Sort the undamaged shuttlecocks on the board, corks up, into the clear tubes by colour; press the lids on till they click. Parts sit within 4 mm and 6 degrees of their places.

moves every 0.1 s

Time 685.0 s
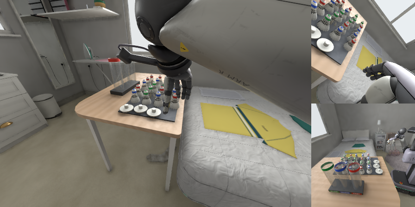C530 R514535315500600500554500584081t513490603i518589604m503590605r489590602e551521245 E533530

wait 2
Ri501500500r500491501
Rm501500500r500464495
Ri502500500m502500500r502446473
Rr502455456
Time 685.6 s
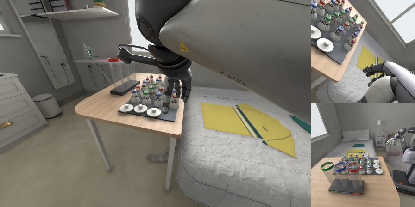C530 R514535315500600500554500584081t513490603i519589604m504590605r489556598e551521245 E533530

Rr502478459
Rr501496477
hold
Rr500500497
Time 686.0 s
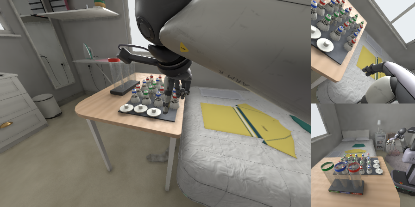C530 R514535315500600500554500584081t513489603i520589604m505590605r492534557e551521245 E533530

R500499500
R500496500e500496500
R500491500e500491500
R499486500e500485500
R499481500e500480500
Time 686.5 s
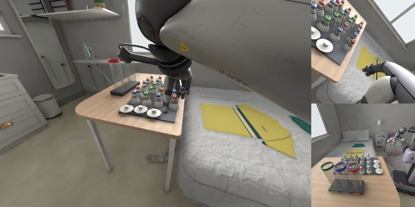C530 R514535315500600500554500584081t513489603i520589604m505590605r491534556e551521245 E533530

R499476500e500476500
R499471500e499473500
R500466500e497471500
R500466500e497471500
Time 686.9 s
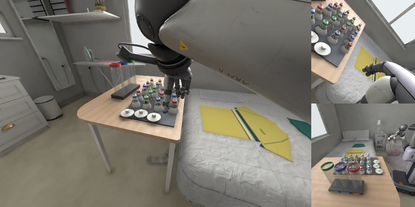C530 R514534315500600500554500584081t513489603i520589604m505590605r491534556e551521245 E533530

R500468500e498471500
R500469500e499471500
R499470500e500471500
R499470500e500471500
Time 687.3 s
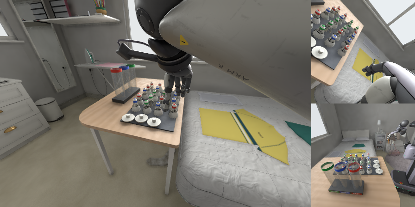C530 R514533315500600500554500584081t513489603i520589604m505590605r491534556e550520245 E533530

R499471500e501471500
R500471500e501471500
R500472500e501471500
R500470500e500471500
